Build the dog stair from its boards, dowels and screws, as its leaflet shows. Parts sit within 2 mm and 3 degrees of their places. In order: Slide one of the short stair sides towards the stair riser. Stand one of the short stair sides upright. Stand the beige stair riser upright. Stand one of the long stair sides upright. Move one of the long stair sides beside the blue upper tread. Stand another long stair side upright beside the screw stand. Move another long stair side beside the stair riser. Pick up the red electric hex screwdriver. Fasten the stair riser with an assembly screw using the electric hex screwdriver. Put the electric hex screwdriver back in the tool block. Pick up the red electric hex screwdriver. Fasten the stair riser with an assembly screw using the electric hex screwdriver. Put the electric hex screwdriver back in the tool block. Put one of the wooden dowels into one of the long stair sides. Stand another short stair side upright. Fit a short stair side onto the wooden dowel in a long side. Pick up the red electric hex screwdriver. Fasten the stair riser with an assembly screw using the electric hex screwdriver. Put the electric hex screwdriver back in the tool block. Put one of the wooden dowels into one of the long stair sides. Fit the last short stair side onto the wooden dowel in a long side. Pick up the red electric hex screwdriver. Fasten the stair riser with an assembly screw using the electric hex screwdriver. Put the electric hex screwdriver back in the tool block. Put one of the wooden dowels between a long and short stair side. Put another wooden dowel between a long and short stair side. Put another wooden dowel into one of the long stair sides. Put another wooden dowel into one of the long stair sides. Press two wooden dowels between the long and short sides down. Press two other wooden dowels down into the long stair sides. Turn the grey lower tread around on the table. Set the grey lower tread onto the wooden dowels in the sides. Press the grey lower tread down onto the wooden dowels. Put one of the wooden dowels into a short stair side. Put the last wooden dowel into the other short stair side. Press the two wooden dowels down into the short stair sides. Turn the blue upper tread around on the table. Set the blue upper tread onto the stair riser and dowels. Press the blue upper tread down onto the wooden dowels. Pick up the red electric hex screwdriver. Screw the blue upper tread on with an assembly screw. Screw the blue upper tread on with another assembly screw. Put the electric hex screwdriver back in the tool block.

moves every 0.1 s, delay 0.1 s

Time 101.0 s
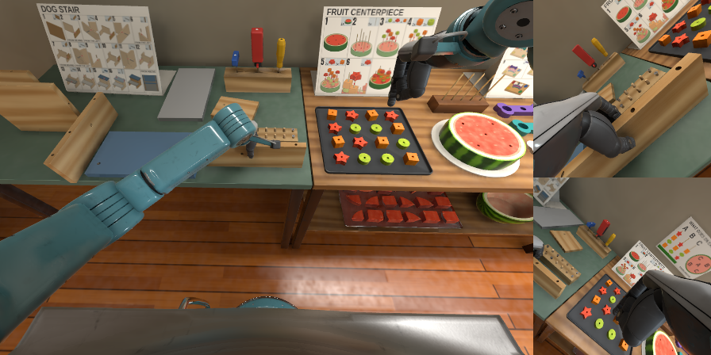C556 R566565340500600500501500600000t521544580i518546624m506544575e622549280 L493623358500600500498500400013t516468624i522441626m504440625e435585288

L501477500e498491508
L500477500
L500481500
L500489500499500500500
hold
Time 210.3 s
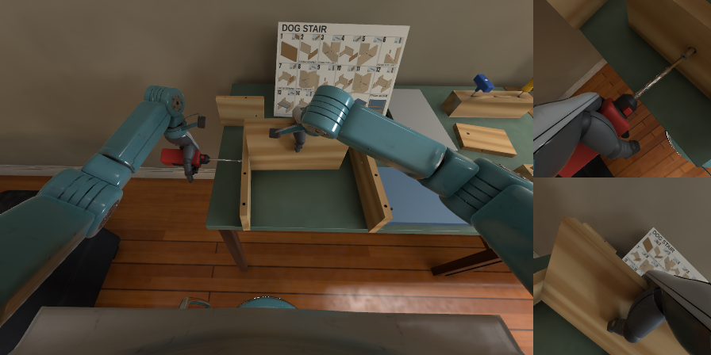C556 R525606352497600506500494600011t514522624i521549625m504549625e591573292 L449632340503566425502425434000t519477625i520461607m506469587e428580291

L503499500
R501498499
hold
hold
hold
Rt506545480 L494498499
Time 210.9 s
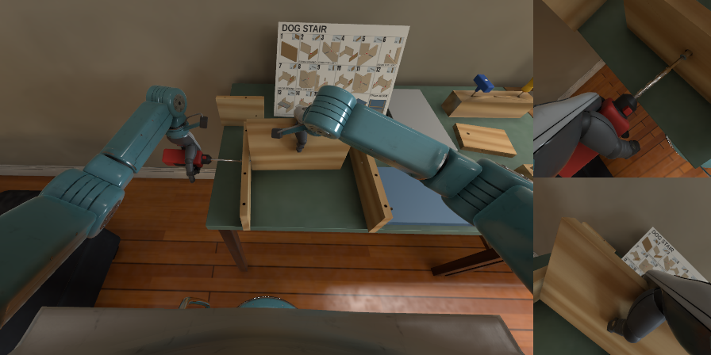C556 R526606352497600506500494600011t514522624i521549625m504549625e592573291 L450632340503566425502425434000t519477625i520461607m506469587e428580291

L488496496502500500500
L490490486505499500500
L496483475508499500500e468515474
L500479468509499500500e461510472
L501478466509499500500e460501474
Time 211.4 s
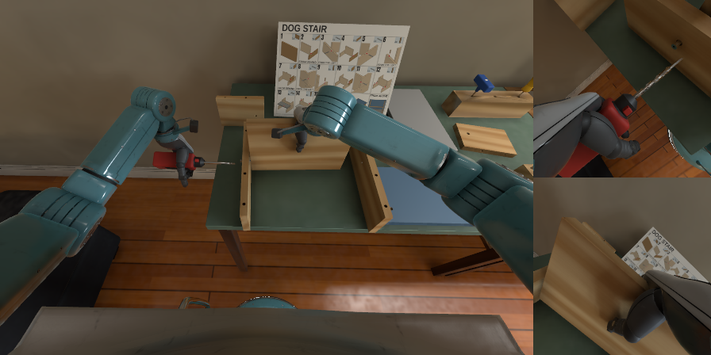C556 R526606352497600506500494600011t514522624i521549625m504549625e592573291 L447628333504572431503431428000t519477625i520461607m506469587e420584284

L502478465508499499500e461495476
R500498500500500499500 L504479466507499499500e464490480
L511482470e475488491
L520486475499499499500e488488502
L528490480495499499500e501489512
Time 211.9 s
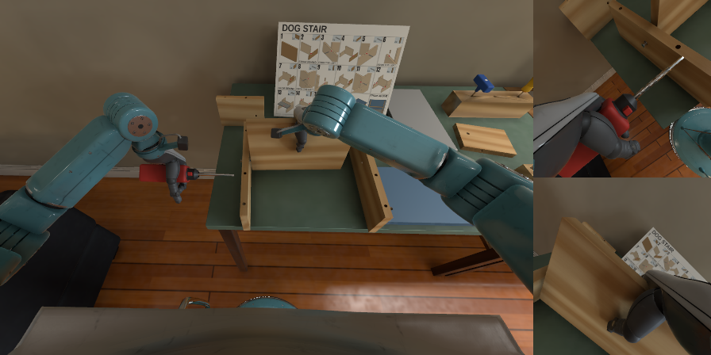C556 R526606352498600506500494600011t514522624i521549625m504549625e592573292 L451618317505580440504440420000t519477625i520461607m506469587e402582273

L533493484492499499500e509489519
L535494486491499500500e513489522
L534495486491499500500e515490522
L534495485492500500500e516490521
L534495485492500499500e516489520
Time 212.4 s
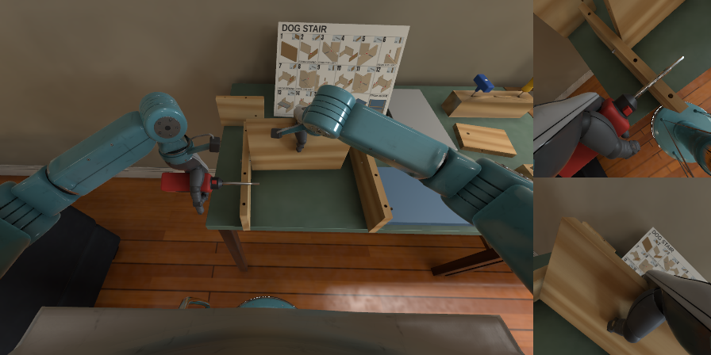C556 R526606352498600506500494600011t514522624i521549625m504549625e592573292 L467615308506571429505429429000t519477625i520461607m506469587e406577282

L532495486492499499500e516488519
L529496488492499500500e516487518
L520502494491499500500e514489515
L511507500490500499500e510492510
R500499500t507545479i497474484m502483488 L503506502e505496505
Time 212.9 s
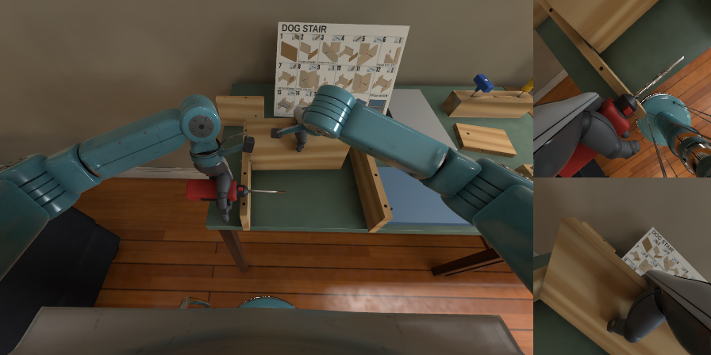C556 R526606352498600506500494600011t514522624i521549625m504549625e592573292 L481614302507558419505419442000t519477625i520461607m506469587e414571292

L501501502498500500500e501498502
L500499500
hold
hold
L499500500
L499500501
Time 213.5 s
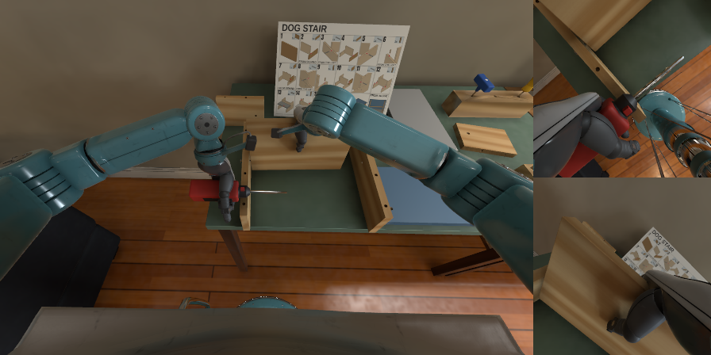C556 R526606352498600506500494600011t515522624i521548625m504549625e592573292 L482615302507555417504416446000t519477625i520461607m506469587e415570293

L499501501
L499501501
L499501500
L500501500
L500502500
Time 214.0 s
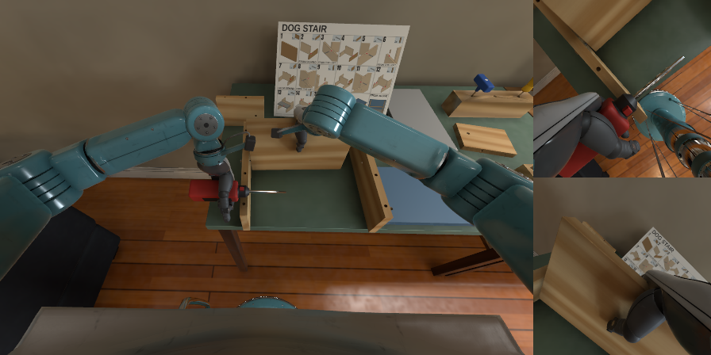C556 R526606352498600506500494600011t515522624i521548625m504549625e592573292 L481616302507555417504416445000t519477625i520461607m506469587e415570293

hold
L500502500
L500502500
hold
L500500501
